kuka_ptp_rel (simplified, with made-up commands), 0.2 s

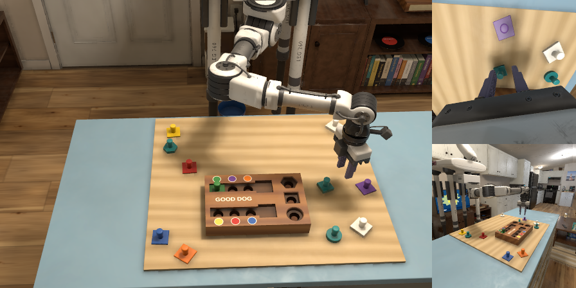R joints 28 97 -88 102 97 -91 -33, 706 197 101, 0 0 -100, 96 28 0, 34. Torso joints 611. Base. Camera 1589 -194 1093, -71 2 -71, 3 100 0

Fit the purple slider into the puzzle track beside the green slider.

PTP_REL {A1 -5.76, A2 -0.52, A3 -1.01, A4 -2.98, A5 -1.03, A6 0.93, A7 0.56}
SET_torso({t1 -1.6})
